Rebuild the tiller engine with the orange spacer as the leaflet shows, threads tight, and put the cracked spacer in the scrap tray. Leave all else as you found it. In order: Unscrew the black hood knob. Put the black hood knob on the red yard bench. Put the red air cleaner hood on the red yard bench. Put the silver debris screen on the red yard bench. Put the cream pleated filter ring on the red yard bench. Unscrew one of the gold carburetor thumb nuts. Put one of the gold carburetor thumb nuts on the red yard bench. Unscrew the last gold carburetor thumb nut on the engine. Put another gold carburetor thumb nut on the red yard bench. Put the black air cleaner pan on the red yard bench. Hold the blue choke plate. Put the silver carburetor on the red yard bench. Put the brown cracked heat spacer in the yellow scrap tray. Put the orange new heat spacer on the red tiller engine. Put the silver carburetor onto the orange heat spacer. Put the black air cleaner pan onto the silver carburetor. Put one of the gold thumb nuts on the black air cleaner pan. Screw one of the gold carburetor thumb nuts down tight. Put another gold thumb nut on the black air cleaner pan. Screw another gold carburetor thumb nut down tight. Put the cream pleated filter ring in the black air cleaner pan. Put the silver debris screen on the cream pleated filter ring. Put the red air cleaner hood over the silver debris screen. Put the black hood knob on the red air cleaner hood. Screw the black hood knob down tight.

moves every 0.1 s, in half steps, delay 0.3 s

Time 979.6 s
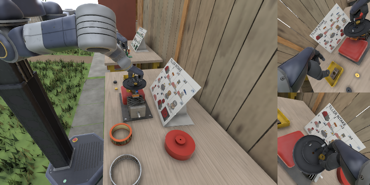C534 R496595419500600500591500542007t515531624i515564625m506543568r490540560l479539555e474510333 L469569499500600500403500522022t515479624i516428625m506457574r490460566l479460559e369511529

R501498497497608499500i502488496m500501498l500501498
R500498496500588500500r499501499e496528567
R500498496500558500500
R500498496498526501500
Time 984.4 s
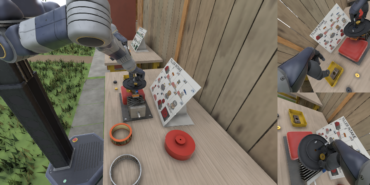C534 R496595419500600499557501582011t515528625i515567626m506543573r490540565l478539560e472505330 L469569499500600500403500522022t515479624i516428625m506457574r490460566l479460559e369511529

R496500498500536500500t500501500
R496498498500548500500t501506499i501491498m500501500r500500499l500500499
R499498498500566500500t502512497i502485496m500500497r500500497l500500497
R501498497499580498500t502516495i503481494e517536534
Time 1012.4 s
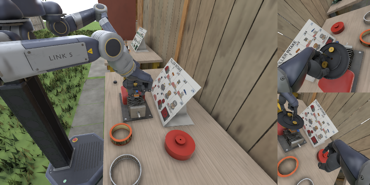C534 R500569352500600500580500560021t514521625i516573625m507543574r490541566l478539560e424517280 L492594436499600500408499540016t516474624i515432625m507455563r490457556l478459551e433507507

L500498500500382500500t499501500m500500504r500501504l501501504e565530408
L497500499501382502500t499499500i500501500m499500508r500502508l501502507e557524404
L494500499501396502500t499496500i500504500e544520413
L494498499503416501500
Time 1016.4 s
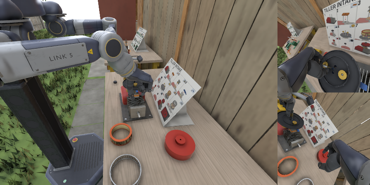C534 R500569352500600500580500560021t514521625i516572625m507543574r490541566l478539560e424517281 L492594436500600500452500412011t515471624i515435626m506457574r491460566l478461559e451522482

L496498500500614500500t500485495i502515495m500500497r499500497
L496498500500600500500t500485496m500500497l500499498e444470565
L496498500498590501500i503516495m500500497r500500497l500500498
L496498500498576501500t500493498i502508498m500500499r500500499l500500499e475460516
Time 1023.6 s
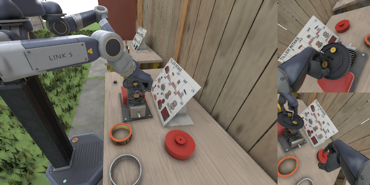C534 R500569352500600500580500560021t514521625i516573625m507543574r490541566l478539560e424517280 L492594436499600500404499527016t516474624i515431625m507456570r491460562l479461556e434509507

L497500499502382499500m499500502e558536406
L496500500501392502500t500497500i500504500m499500502r500500501l500500501
L496498500501410502500e532530427
L496500500501456502500t500497500i500505500m500500501
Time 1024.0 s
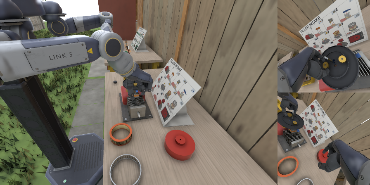C534 R500569352500600500580500560021t514521625i516572625m507543574r490541566l478539560e424517281 L493594436500600499413500451016t515475624i515431625m507457572r491460565l479461559e445517494

L496500500501520502500t500497500i500504500
L497500502500570500500e482476542
L497498502500600500500t500499500i501504499
L497498502500614500500t500493498i501510497m500500498r500500498l501500498e451464586
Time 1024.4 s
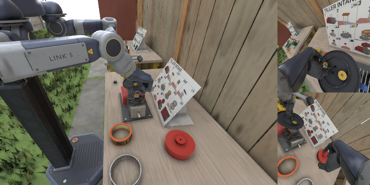C534 R500569352500600500580500560021t514521625i516572625m507543574r490541566l478539560e424517281 L492594436500600500457500410012t515472624i515434625m506457574r491460566l478461560e452523481

L496500500500618500500t500486496i502516495m500500497r500500497e440464588
L496498500500612500500t500485495i502516494m500500497l501500497
L496498500500598500500t500485496i503517495m500500497r499500497e449470554
L494498502498588501500m500500497r499500497l500500498
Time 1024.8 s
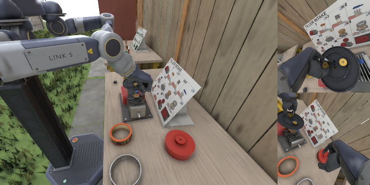C534 R500569352500600500580500560021t514521625i516572625m507543574r490541566l478539560e424517280 L492594436500600500410500457010t516471624i515436625m506457574r491460565l479461559e445516495

L494498502497572499500i503517494m500500497r500500497l500500498e475460516
L496500500497554499500m500500497r500499497l500500498e493450493
L496498500498544501500t501489497i503517495m500500497l500499498
L498498501500536500500t501488496m500500497r500499497l500499498
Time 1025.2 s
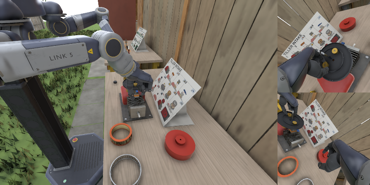C534 R500569352500600500580500560021t514521625i516572625m507543574r490541566l478539560e424517280 L492594436499600501405499531008t516469624i515436626m506457570r490460561l479461556e434509507

R497498502 L498498501499520498500t501487496i502519494m500500497l500499498e498506504
Lt502487496i502517494m500499498r500499498l500499498
Lt502488496i502515495m500499498
Lt502489497i502514496r499499499l500499499
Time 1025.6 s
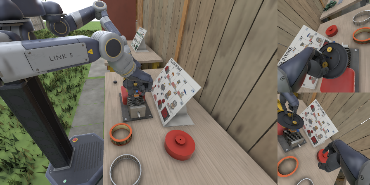C534 R500569352500600500580500560021t514521625i516573625m507543574r490541566l478539560e424517280 L492594436500600501422499562008t515469624i516436626m506456566r490459558l478460553e433502506

Lt501492498i501509497r500499500
L496498500500496500500t500498500i500502500m500500501r500500501
L497498502500490500500t500501500i500499500r500501500l500501501
L496500500500476500500t500502500i500498500r500501500e503498498
L496500500500464500500t500504500i500497500e501522509
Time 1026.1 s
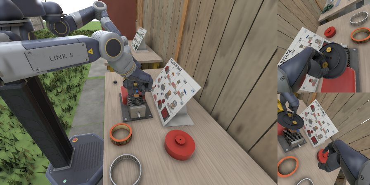C534 R500569352500600500580500560021t514521625i516572625m507543574r490541566l478539560e424517280 L492594436500600500423500564009t515470624i515436625m506455563r490458556l478458551e432502507

L498500501500456500500e503544512
L498500501500438500500
L498498501500418500500i500499500m500501503r500500502l501500501
L500496500499404498500m500501504r500501502e543544460
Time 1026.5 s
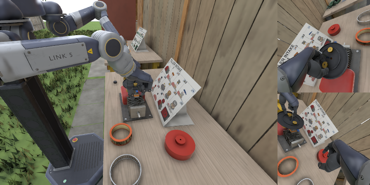C534 R500569352500600500580500560021t514521625i516572625m507543574r490541566l478539560e424517280 L492594436500600500414500551013t515472624i515433626m506455564r490459557l478459552e433503506

L500498500499394498500m500501504l500500502e558532434
L500500500502386499500t501501500m500500505r500500502l500500503
L497500499501382502500m500500505r500499505l500500503e560532404
L494500499501390502500t500496500i500506499m500500505r500500507l501502505e549522406
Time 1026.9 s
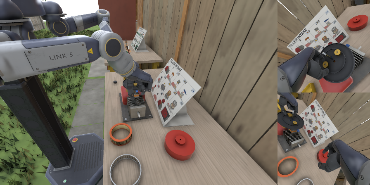C534 R500569352500600500580500560021t514521625i516572625m507543574r490541566l478539560e424517281 L492594436500600499400500495016t514474624i515431626m506456566r490459558l478459553e438514504

L494498499501408502500t500496500
L494500499501448502500e518512455
L497502502501512502500t501500500
L498498501500566500500t501494498i501508498m500499499r500500499l500500499e482474545
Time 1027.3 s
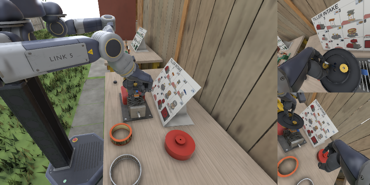C534 R500569352500600500580500560021t514521625i516572625m507543574r490541566l478539560e424517281 L493594436501600499438500421015t515474624i515432626m506457572r490459563l478460557e450520485

L497498502500598500500t501487497i502514496m500500497r500500497l501500497
L497498502500614500500t500485496i502516495m500500497e453464582
L496498500500618500500t500485496m500500497r500500497l501499497e442462587
L496498500500612500500i503516495m500500497r500500497
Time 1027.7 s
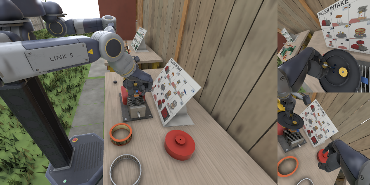C534 R500569352500600500580500560021t514521625i516573625m507543574r490541566l478539560e424517281 L493594436500600500438500422010t516471624i515436625m506457573r490460566l479461559e450519485

L496498500500598500500m500500497l500500498e446470561
L494500502498588501500r500500498l500500498
L494500502498574501500t500494498i501508498r500500499l500500499e475456513
L496500500497556499500t500501500i499500500m500500502r500500501l500500501e491450494
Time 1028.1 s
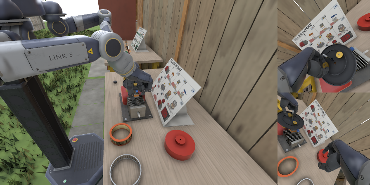C534 R500569352500600500580500560021t514521625i516572625m507543574r490541566l478539560e424517280 L492594436499600501400500496008t516470624i515437625m507457569r490460562l479460555e439512503

L497500502497544499500t501503500i500499499m500500502
L498498501498534501500t501504500i500498499
L498498501500504500500t500504500e499508503
L497500499500476500500i500499500e502518506
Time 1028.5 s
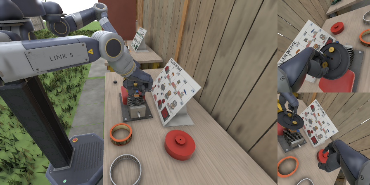C534 R500569352500600500580500560021t514521625i516572625m507543574r490541566l478539560e424517280 L492594436500600501413499550009t516469624i515435626m507457568r491460560l479460554e433503506

L497500499500462500500t500501500
L498498501500448500500
L498498501499430498500
L500498500499418498500m500500502r500500502l500500502
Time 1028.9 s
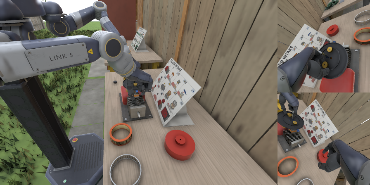C534 R500569352500600500580500560021t514521625i516572625m507543574r490541566l478539560e424517280 L492594436499600500416499554014t516474624i515432625m507457570r491460561l479461555e433503506

L500498500502406499500e550538449
L500498500502392499500e561530428
L500498500502384499500t499501500i500499500m500500502r500500502l500500502e563530409
L497500499500382500500t499501501i500500501m499500503r499500503l500500503
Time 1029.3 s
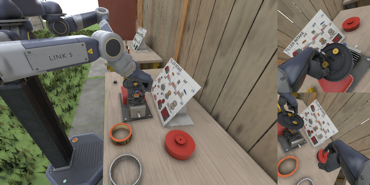C534 R500569352500600500580500560021t514521625i516572625m507543574r490541566l478539560e424517281 L492594436499600499400500508015t516474624i515432625m507457570r491460562l479461556e436511505

L496500500501394502500t499497501i500503501e542536418
L494502502501414502500i500505500r500500501
L496500500501468502500t500495500i500506499
L496500500501532502500t500495499i500506499l501500499e495488518
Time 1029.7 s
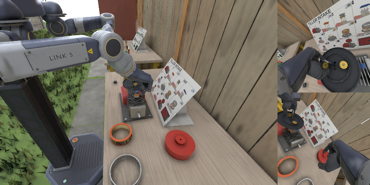C534 R500569352500600500580500560021t514521625i516572625m507543574r490541566l478539560e424517281 L493594436501600499428500430016t516475624i515431625m506457573r490460565l478461559e448519488

L498498504500578500500t500491497i501511497m500500498r500500498l501500498
L497498502500604500500t501485495i503517495m500500497r500500497l501500497e462464577
L497498502500616500500t501484495m500500497r500500497e450460582
L496498500500618500500t500484495i502517494m500500497r500500497l500500497
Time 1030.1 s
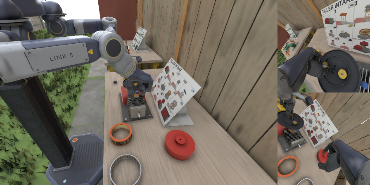C534 R500569352500600500580500560021t514521625i516573625m507543574r490541566l478539560e424517281 L492594436500600500447500415010t516471625i515435626m506457574r490460566l479461560e451521483

L496498500500608500500m500500497r500500497e441470574
L496498500500596500500t500485496i503516495m500500497r500500497l500500498e451464550
L494498502498586501500t500486496i503515495m500500497r500500497l501499498
L494498502497570499500t499487496m500500497l501499498e477456512
